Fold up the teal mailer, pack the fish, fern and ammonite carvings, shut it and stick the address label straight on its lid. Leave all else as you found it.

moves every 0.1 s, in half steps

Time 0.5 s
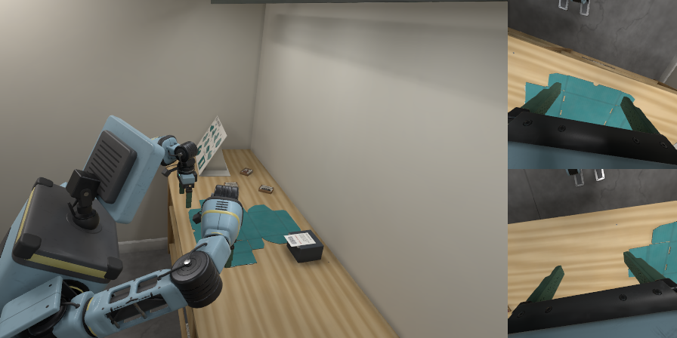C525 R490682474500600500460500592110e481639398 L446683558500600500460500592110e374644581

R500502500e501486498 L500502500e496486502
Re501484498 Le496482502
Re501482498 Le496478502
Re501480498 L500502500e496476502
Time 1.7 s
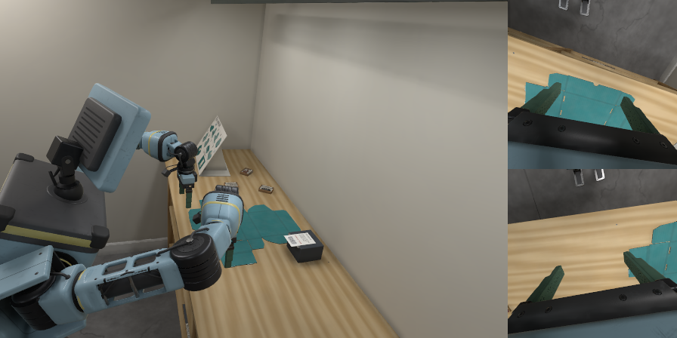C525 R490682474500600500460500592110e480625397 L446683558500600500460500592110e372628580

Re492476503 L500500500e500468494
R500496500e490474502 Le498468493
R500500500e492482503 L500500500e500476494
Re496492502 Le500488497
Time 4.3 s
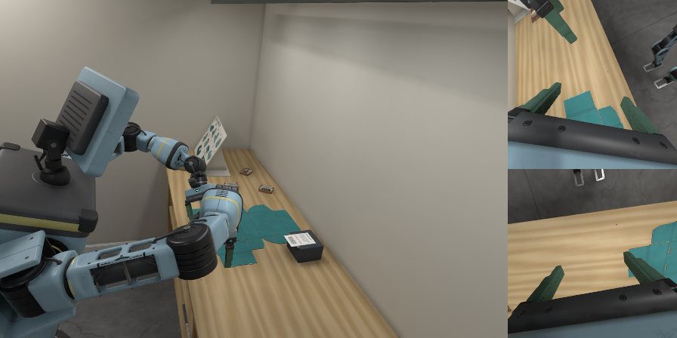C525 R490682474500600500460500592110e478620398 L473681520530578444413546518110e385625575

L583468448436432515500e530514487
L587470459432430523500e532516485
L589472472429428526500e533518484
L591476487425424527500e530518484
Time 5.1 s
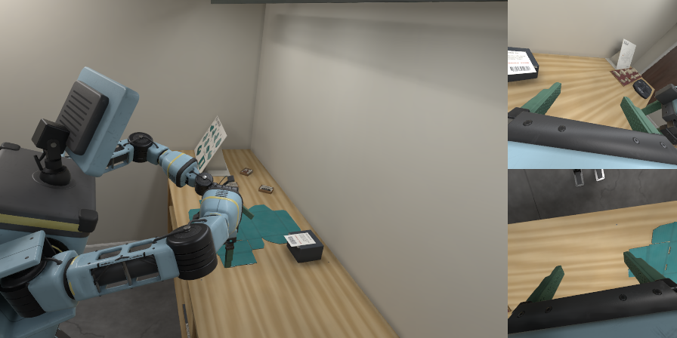C525 R490682474500600500460500592110e478620398 L512670513581530450462462416110e398633568

L569480576403418529500
L554486587401422525500
L540500594399424523500e507530495
L527516593401426522500e508524494
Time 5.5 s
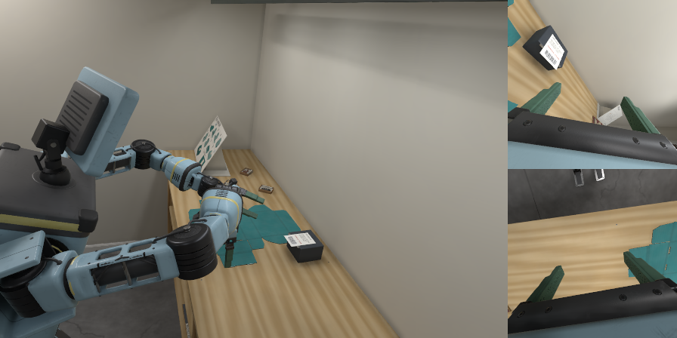C525 R490682474500600500460500592110e478620398 L524668531596524484516410460110e401639566

L514528587405428520500e508524494
L499546579408428520500e507528495
L488550572413430520500e505526494
L478558561418432521500e505524494
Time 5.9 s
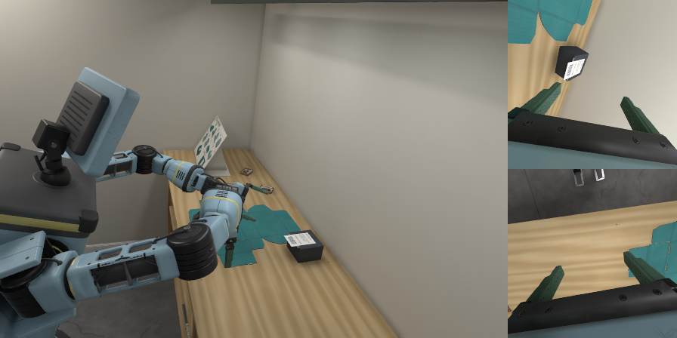C525 R490682474500600500460500592110e478620398 L525677548591538514531413539110e402644565

L472562550422434519500e505522494
L465570536430438519500e505522494
L461562527436440518500e502518494
L457558516443444519500e502518494
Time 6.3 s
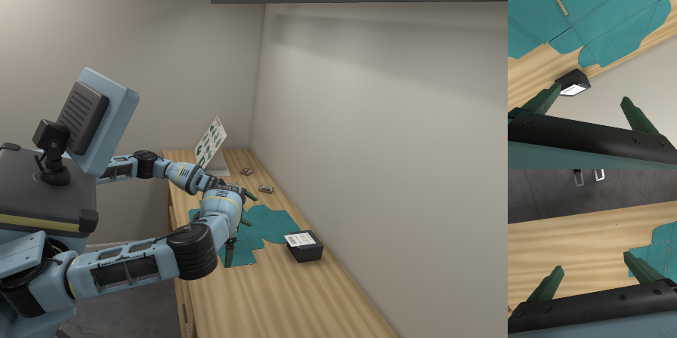C525 R490682474500600500460500592110e478620398 L519689556577559526513447584110e403649564

L457556507449448519500e502518494
L458552503454454519500e502516494
L462542498461460517500e501512496
L464538495467464516500
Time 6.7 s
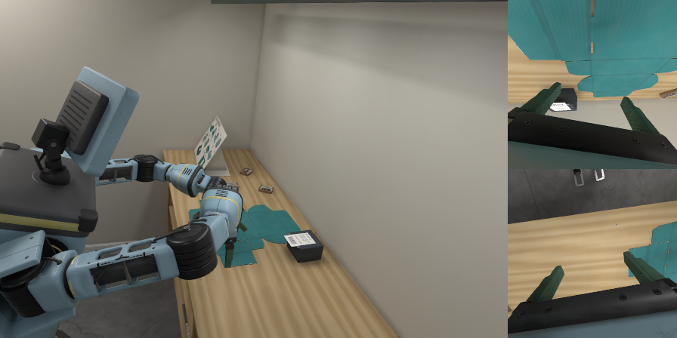C525 R490682474500600500460500592110e477620398 L508701557556580524481484597110e404652563

L468530491473468513500
L474520490478474510500
L480518493484482510500
L486512495488488508500
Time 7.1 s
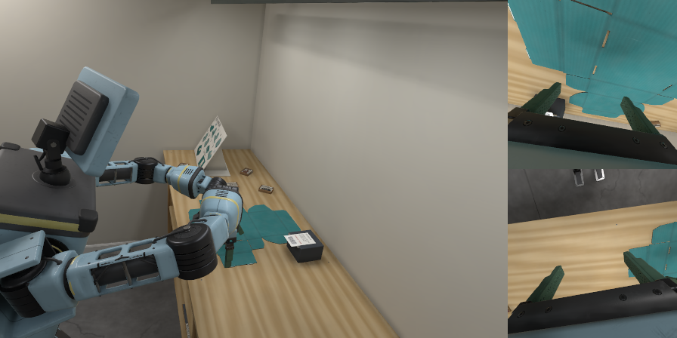C525 R490682474500600500460500592110e478620398 L503707556544588520462498593110e404655562

L493508496493492505500
hold
L500500500
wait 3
R499500502
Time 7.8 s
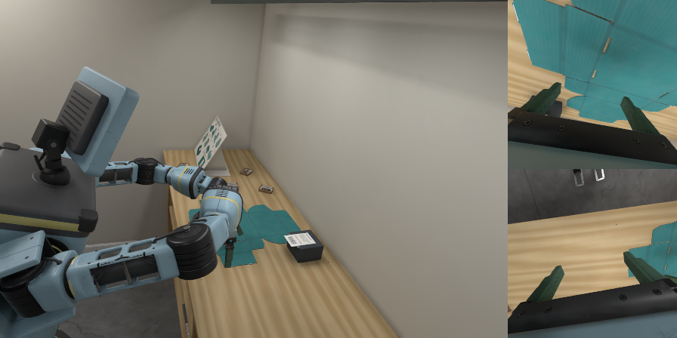C525 R490682474500600500460500592110e478620398 L502708555541589519459500591110e404655562

R495502506503504503500
R488502514508510507500
R483502520512514511500
R478502528515520516500e501504496
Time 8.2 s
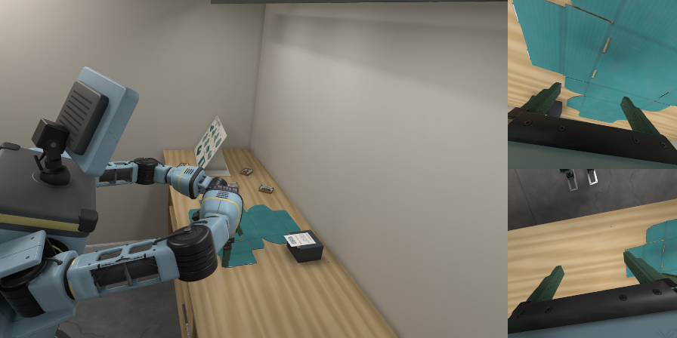C525 R488682477496600505466494594110e478621398 L502708555541589519459500591110e404655562

R471502536518526521500e501504496
R466498545521532524500e503510497
R462492549525536530500e504512493
R461484556526542537500e504514493
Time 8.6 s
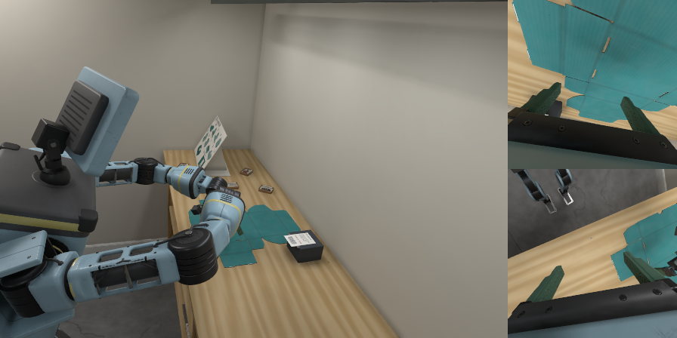C525 R481682486481596523490475596110e478623397 L502708555542589519459500591110e404655562

R463478560525548544500e505520491
R464468565526554549500e505520491
R470460567525560556500e505518491
R480448568524562564500e505522491
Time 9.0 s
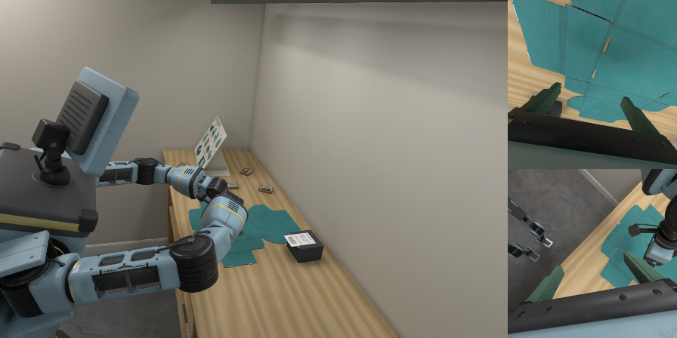C525 R473675499464578550539464585110e479626395 L502708555542589519459500591110e404655562

R492442567523566571500e506526490
R506434563521568577500e505524488
R521430558518570585500e503524487
R540428551517570592500e503526487
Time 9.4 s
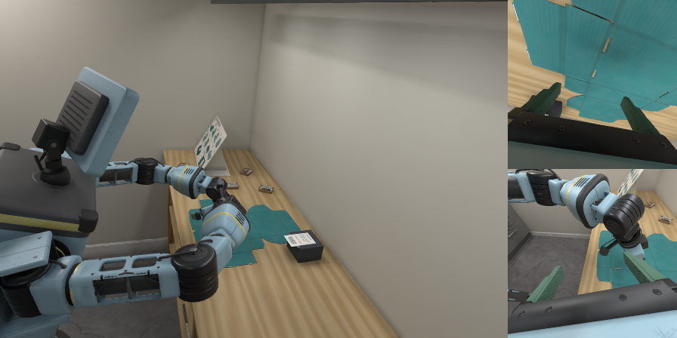C525 R474662513462546580588492547110e480631393 L502708555542589519459500591110e404655562

R561432543516570600500e503526487
R579442535517570605500e504528490
R591454524517568608500e502528491
R599474512515564607500
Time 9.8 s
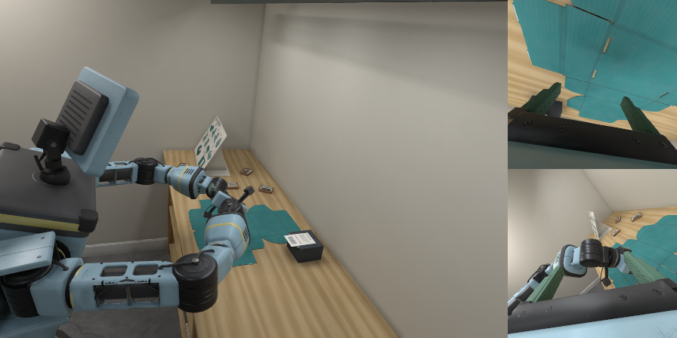C525 R490649521486514598581559503110e481636391 L502708555541589519459500591110e404655562

R605494502514564605500
R610514490514564603500
R612534479514566600500
R615552463512566598500
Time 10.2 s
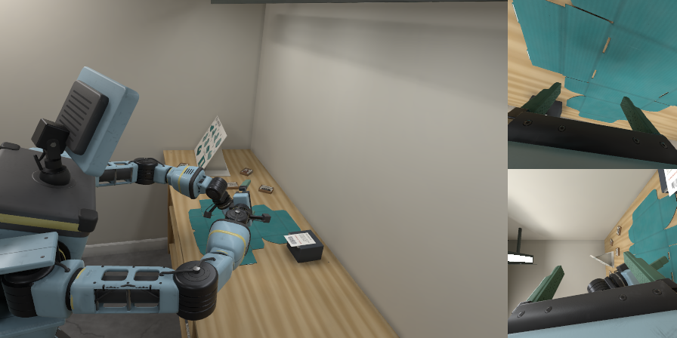C525 R510650520521508598522597488110e481641391 L502708555541589519459500591110e404655562

R613564445513566594500
R609574428516570591500
R598582416516572588500
R585588407517570584500
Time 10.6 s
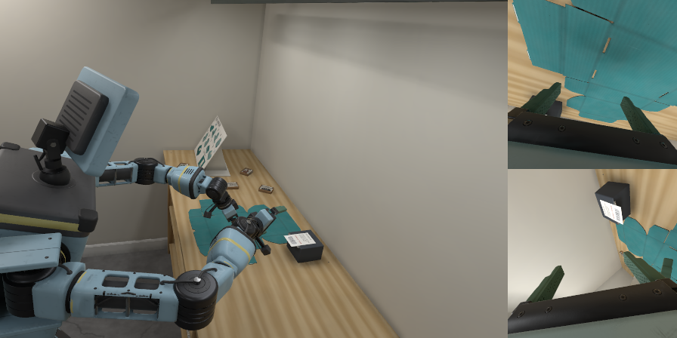C525 R536667505558530576445583510110e481647389 L502708555541589519459500591110e404655562

R567588402516570578500e499526486
R548590403515568571500e499522489
R531586407514564566500e498520490
R517580414511560560500
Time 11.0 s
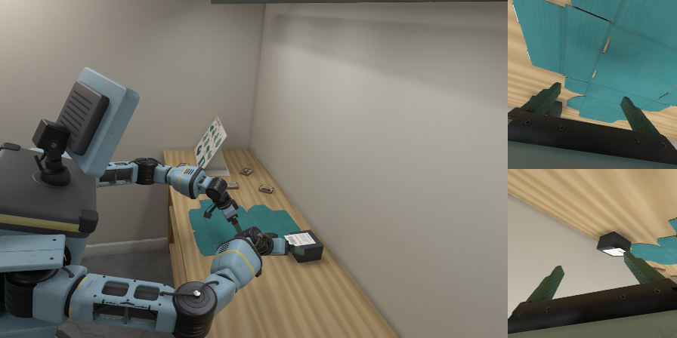C525 R547686484565558549425541552110e480653386 L502708555542589519459500591110e404655562

R503574420508554555500
R494568428506550548500
R489558437504544541500
R485550447504538535500
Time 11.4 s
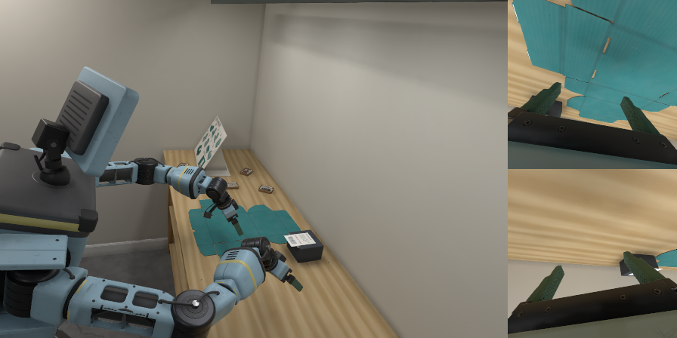C525 R547700469555578530440512579110e480657384 L502708555541589519459500591110e404655562

R483540456502532531500
R485530466500526524500
R488522474500520518500
R492516482499514513500
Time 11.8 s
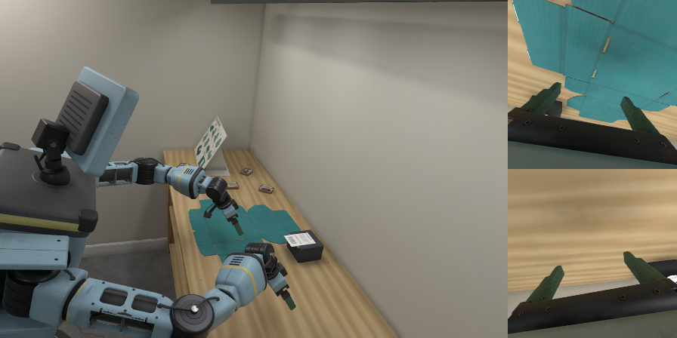C525 R544707461544587520456501590110e479659383 L502708555541589519459500591110e404655562

R495508490
hold
R500500500500500500500
hold
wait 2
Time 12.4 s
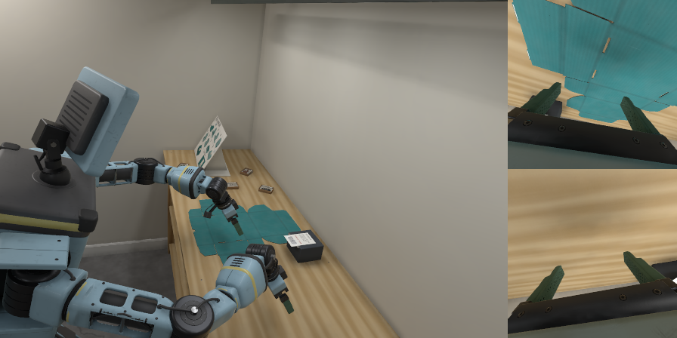C525 R543708460542589519459500591110e479659383 L502708555541589519459500591110e404655562

B500502500
B500506499
B500509499
B500513498
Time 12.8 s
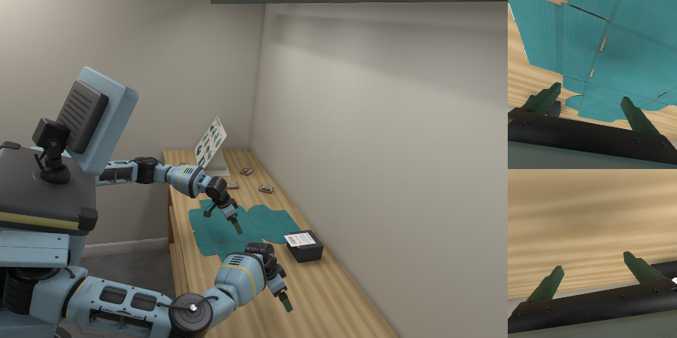C525 R542708461543589519459500591110e478659385 L501708557541589519459500591110e403655564

B501516498
B501519497
B501522497
B501525497
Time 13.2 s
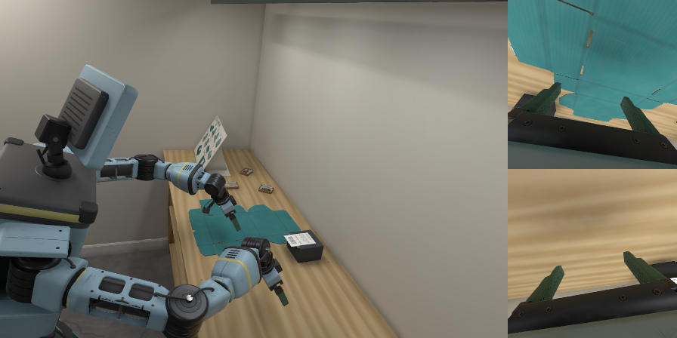C525 R539708468543589518460500592110e475659391 L499708564542589518460500592110e401655571

B501528497
B501530496
B501532496
B501534496
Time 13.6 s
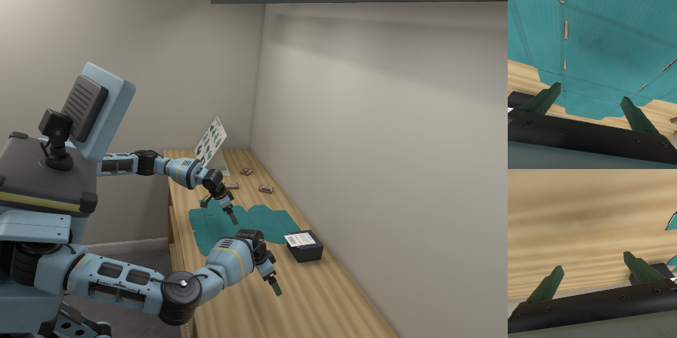C525 R535708479543589518461500592110e470659402 L495708575542589518461500592110e398655582

B501536495
B501537495
B501538495
B501539495
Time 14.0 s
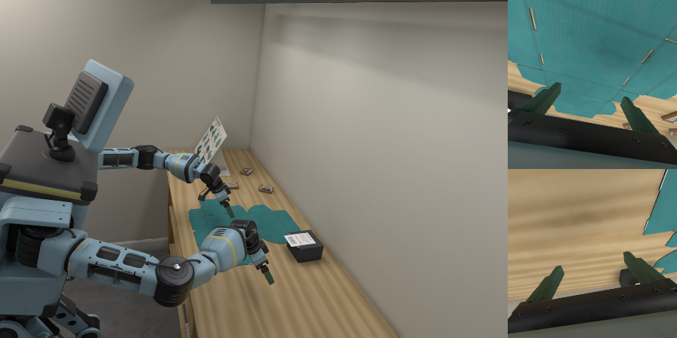C525 R530708490543589517462500593110e463659415 L492708587542589517462500593110e394655596

B501539495
B502539495
B502539495
R500500500 B501539495
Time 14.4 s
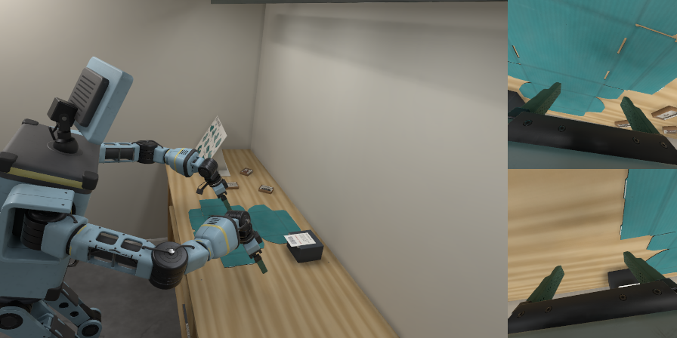C525 R525708503543589517464500593110e457659430 L488708600542589516464500593110e391655612

B501538495
B501537495
B501536495
B501534496
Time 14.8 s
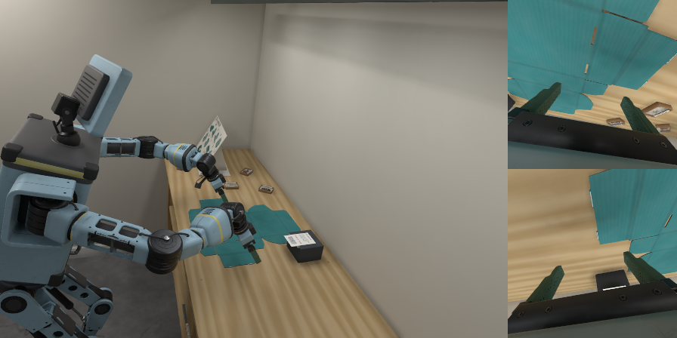C525 R519708517544589516465500594110e451659443 L484708615543589516465500594110e387655626

B501532496
B501529496
B501527496
B501525497
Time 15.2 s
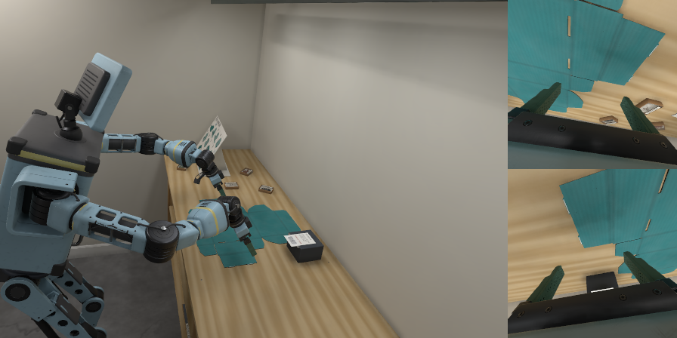C525 R516708527544589515466500594110e446659454 L482708625543589515466500594110e385655638

B501522497
B501519498
B500515498
B500512498
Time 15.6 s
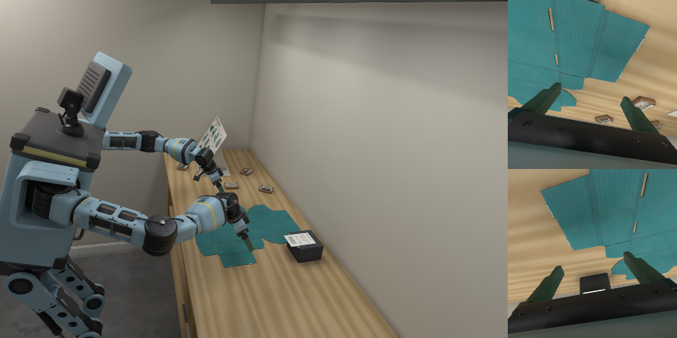C525 R513708533544589515467500594110e443659461 L480708632543589515467500594110e383655646

B500509499
B500505499
hold
hold
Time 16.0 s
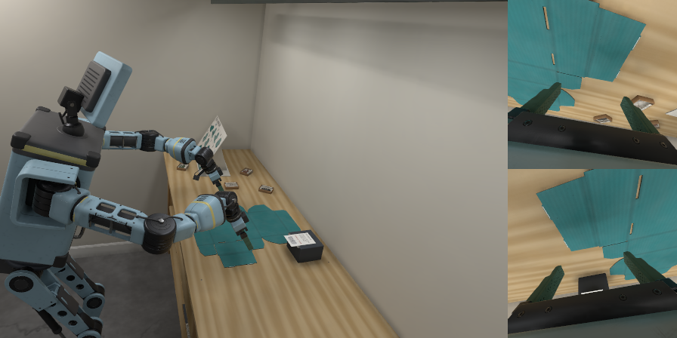C525 R513708534544589515467500594110e442659463 L480708633543589515467500595110e383655648

hold
hold
hold
R529516511500500500460 L527518510500500500460
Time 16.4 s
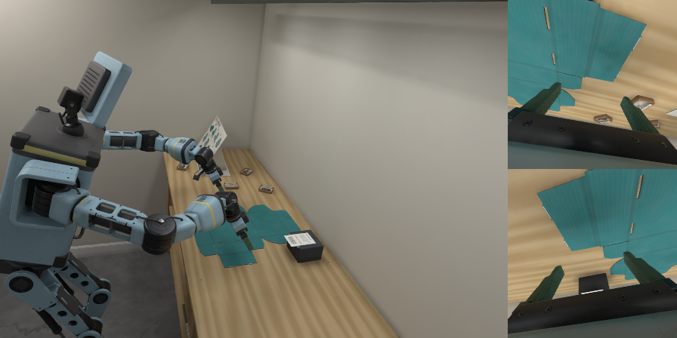C525 R513708534544589515467500594110e442659463 L480708633543589515467500594110e383655648

R558532523500500500460 L556536519500500500460
R564540527500500500460 L565542520500500500460
R557534524500498500460 L557536520500500500460
R543524516500498500460 L543526516500500500460
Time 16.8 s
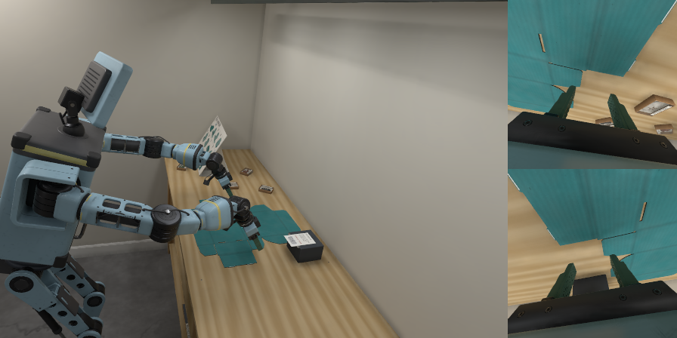C525 R526716539543589515467500594056e442660480 L493716637542589515467500594053e392658635

R521512508501500498460 L521514508501500498460
R508502503501500498460 L508502503501498498460
R500500500498500499466 L500500500500498500469
L500500500500500500500
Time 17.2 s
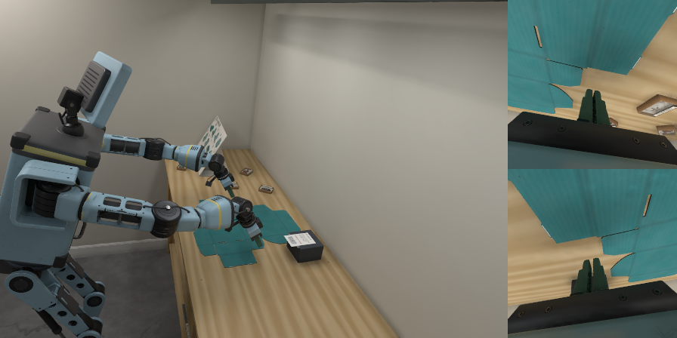C525 R528717540544589515467500594006e442660486 L494717638543589515467500594003e395658630

R500500500500500500500
hold
hold
hold
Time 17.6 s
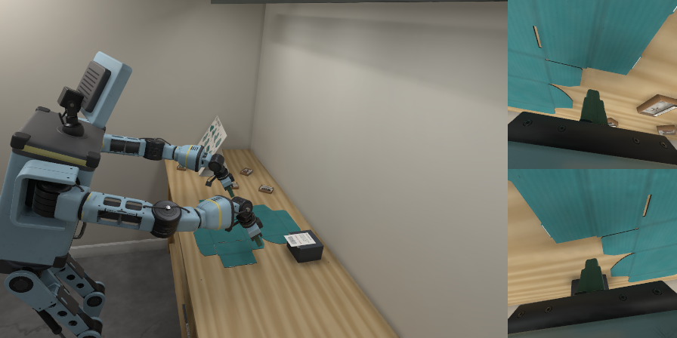C525 R528717540544589515467500594000e442660486 L494717638543589515467500594000e395658630

R502526501 L502526501
R502550501500502500500 L505552504
R500554500 L503558500
R499538502 L502540497
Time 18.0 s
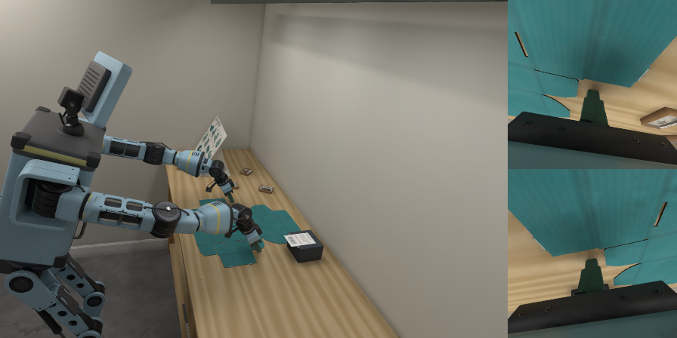C525 R528726540544589515468500595000e440663490 L495727638542589515467500594000e396662625

R493520502 L498520493
R486508505 L494510488
R480508510 L488510479
R472508511 L483510470
